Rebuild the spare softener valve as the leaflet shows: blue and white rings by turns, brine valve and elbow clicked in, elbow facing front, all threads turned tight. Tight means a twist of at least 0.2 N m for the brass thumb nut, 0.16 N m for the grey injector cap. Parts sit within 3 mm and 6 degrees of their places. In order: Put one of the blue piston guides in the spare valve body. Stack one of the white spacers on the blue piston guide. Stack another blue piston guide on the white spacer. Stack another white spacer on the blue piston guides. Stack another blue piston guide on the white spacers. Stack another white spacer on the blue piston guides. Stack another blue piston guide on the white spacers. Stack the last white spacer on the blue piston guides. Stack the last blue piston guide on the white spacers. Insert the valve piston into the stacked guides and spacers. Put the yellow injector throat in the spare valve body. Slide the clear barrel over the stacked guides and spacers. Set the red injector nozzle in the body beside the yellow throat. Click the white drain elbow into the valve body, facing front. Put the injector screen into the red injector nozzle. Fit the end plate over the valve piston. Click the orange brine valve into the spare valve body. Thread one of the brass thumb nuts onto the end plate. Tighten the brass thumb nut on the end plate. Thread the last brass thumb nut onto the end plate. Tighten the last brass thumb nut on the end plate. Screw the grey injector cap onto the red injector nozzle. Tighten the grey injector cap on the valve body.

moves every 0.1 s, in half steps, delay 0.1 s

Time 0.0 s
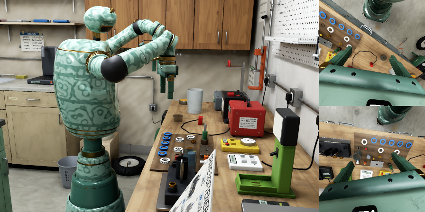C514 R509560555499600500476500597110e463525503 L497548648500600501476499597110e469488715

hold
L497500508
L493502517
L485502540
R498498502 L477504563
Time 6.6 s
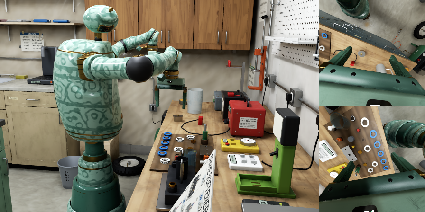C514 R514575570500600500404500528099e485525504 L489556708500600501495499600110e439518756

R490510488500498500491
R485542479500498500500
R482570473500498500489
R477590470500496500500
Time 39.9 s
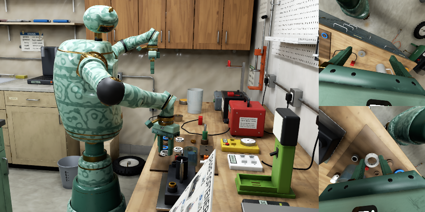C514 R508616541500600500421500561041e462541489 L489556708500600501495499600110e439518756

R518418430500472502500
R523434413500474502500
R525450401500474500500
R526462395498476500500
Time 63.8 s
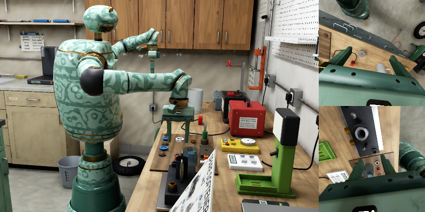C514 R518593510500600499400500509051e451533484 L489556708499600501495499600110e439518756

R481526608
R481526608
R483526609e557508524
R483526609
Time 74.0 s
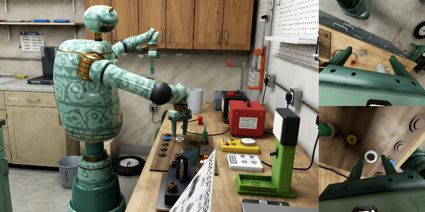C514 R526622605499600500416499446053e502553538 L489556708500600501495499600110e439518756

hold
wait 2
R502512500500500498500
R504526503500500498497
R502528502
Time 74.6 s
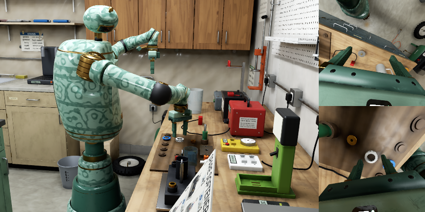C514 R527622605499600500416499446053e502554538 L489556708500600501495499600110e439518756

R500522500
R500512500
hold
hold
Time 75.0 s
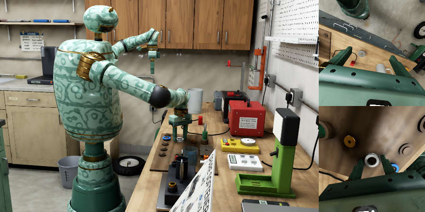C514 R527627605499600500416500446050e501557539 L489556708500600501495499600110e439518756

R500500500500500500485
hold
R498500500500500500492
hold
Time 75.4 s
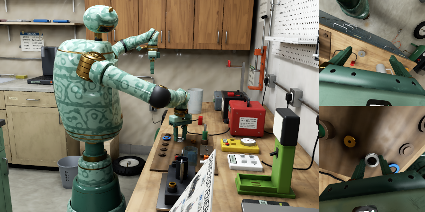C514 R527627605499600500416500446040e501557539 L489556708500600501495499600110e439518756

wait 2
R500488498
R499472496500502500500
R498450486500508500500
R497436469500512500500
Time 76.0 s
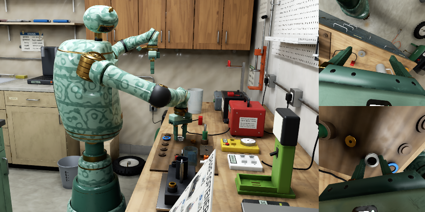C514 R527625605500600500415500447040e502555539 L489556708499600501495499600110e439518756

R496438442500514500500
R496452416500514500500
R495464400500516502500
R494470393500516502500
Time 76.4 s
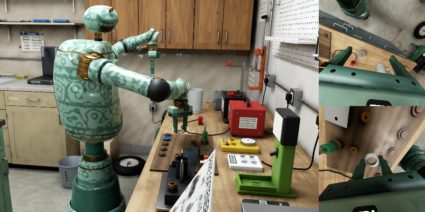C514 R526613594501600501411501455040e500547527 L489556708500600500495500600110e439518756

R494474393498514502500
R494474391498514500500
R494472391500514500500
R494472391500514502500
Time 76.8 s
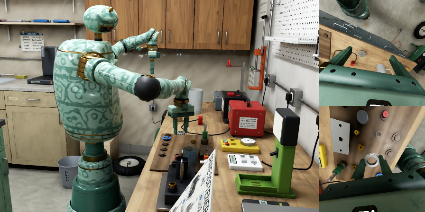C514 R525607572500600500406500465040e489542509 L489556708499600500495500600110e438519756

R494474391498516502500
R494474393498516500500
R494472393500514500500
R494472393500514502500
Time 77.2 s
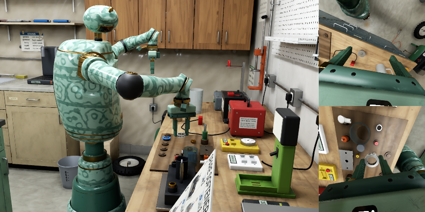C514 R524601549500600500403500476040e475538496 L489556708500600500495499600110e438519756

R494474393500514502500
R496474394498514500500
R496474396498514500500
R494474395500516500500
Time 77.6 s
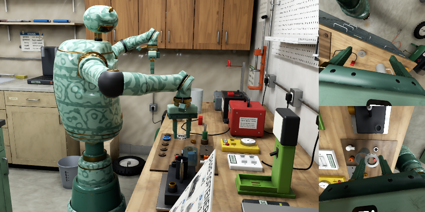C514 R523596527500600500401500486040e462535488 L489556708500600501495499600110e439518756

R494474395500516500500
R494474395498514500500
R495480402498514500500
R497492412500514500500
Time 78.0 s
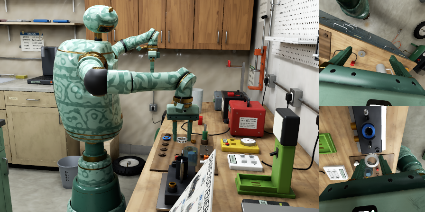C514 R522590504500600500400500497040e453533485 L489556708500600501495499600110e439518756

R497516435498514500500
R499538459498512500500
R499542480498508500500
R499534494
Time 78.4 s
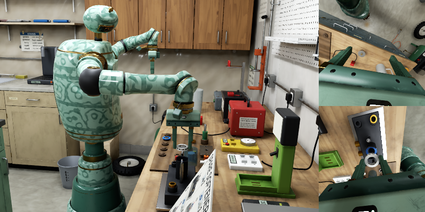C514 R522593490500600500400500506040e450533484 L489556708500600501495499600110e439518756

R500518500500502500500
hold
hold
hold
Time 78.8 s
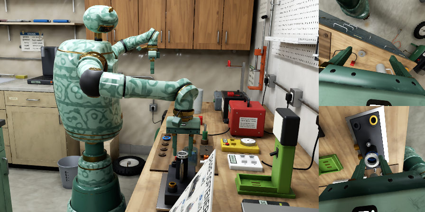C514 R522598489500600500400500509040e450534484 L489556708500600501495499600110e439518756

R498510502
R498520502
R500526502
R500528500
R500524500
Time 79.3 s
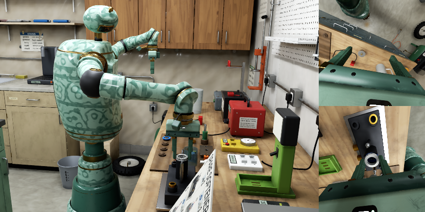C514 R522601489500600500400500508040e451535484 L489556708500600501495499600110e439518756

R500514500
R500506500
hold
hold
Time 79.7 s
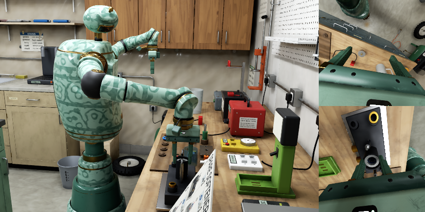C514 R522605489500600500400500508040e451535484 L489556708500600501495499600110e439518756

R498500500500500500510
hold
hold
hold
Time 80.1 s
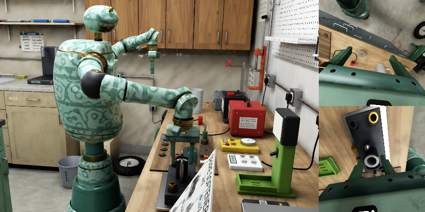C514 R522605489500600500400500508050e451535484 L489556708500600501495499600110e439518756

R500492500
R500480500
R499462504
R498446510
R497452528
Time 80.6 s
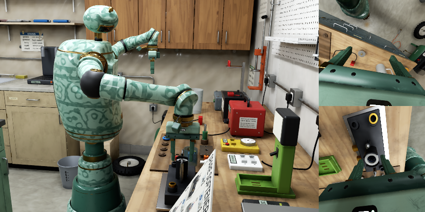C514 R522601489500600500400500508050e451535484 L489556708500600501495499600110e439518756

R495474552
R493494576
R490508596
R490514608e523500506
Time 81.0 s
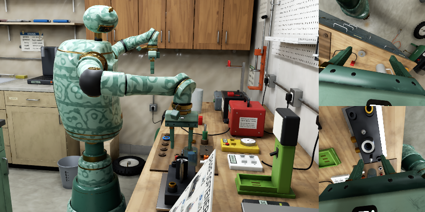C514 R521595500500600500400500509050e450534484 L489556708500600501495499600110e439518756

R489516612500500500500
R491514612
R489516612
R489514610502500500503
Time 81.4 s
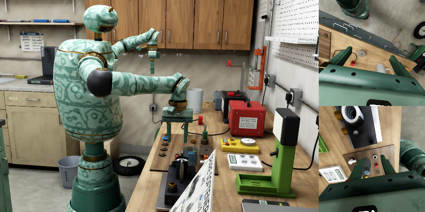C514 R519598523500600499400500509050e457534486 L489556708499600501495499600110e439518756

R489514610
R489514612
R491514612e572506543
R489514612e574506551
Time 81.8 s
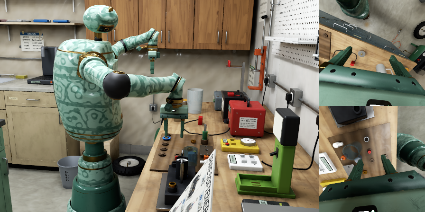C514 R516601546500600499400500509053e469538492 L489556708500600501495499600110e439518756

R489514610
R489514612
R489514612
R489514612
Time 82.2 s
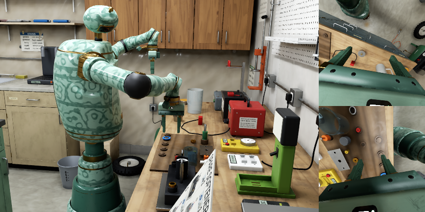C514 R514604570500600499400500509053e485539504 L489556708500600501495499600110e439518756

R489514610
R490516608
R490518606
R491532588502500500503
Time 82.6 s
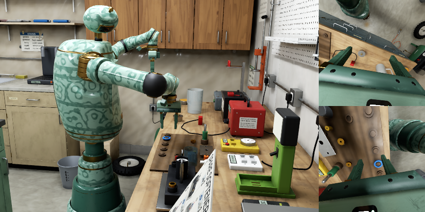C514 R512608593500600499400500509053e499542523 L489556708500600501495499600110e439518756

R493550562
R496556534
R500546514
R500528502
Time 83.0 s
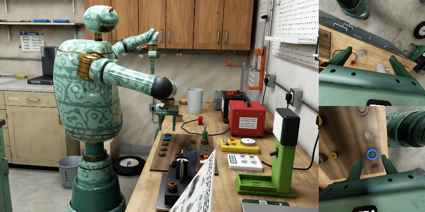C514 R511617607499600499400500509056e503548537 L489556708500600501495499600110e439518756

R500512498
hold
hold
hold
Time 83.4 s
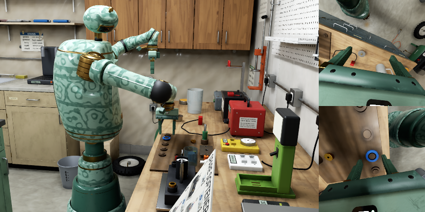C514 R511621608500600500400500509056e503551537 L489556708500600501495499600110e439518756

R498512498
R496524497500500500494
R497526495
R498520498
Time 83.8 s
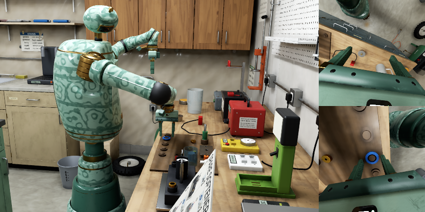C514 R510624607500600500400500509050e502553537 L489556708500600501495499600110e439519756

R498512500
hold
R500500500
R500498498500500500485
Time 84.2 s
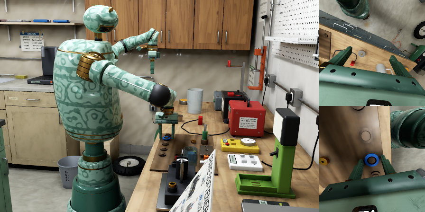C514 R510626607500600500400500509050e501555537 L489556708500600501495499600110e439519756

R500500500
hold
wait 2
R498500500500500500491
hold
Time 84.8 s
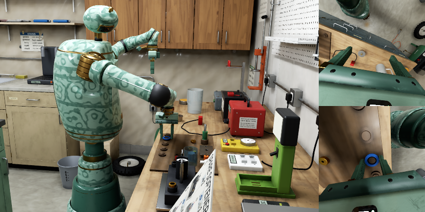C514 R510626607500600500400500509041e501555537 L489556708500600501495499600110e439518756

hold
R500500498
R500498498
R500488500
R500472498
R500448488
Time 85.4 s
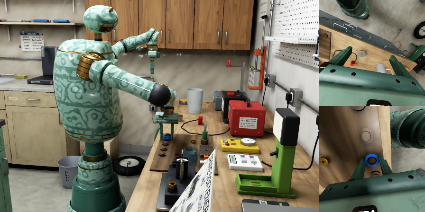C514 R510625607500600500400500509041e502554537 L489556708500600501495499600110e439519756

R501434472
R504438442
R508452416e472470424
R509466400
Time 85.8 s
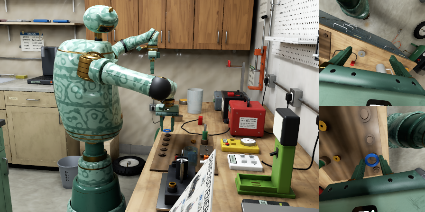C514 R511613601500600500400500509041e501546530 L489556708500600500495499600110e439519756

R510474392
R511476390
R511474390
R509474390
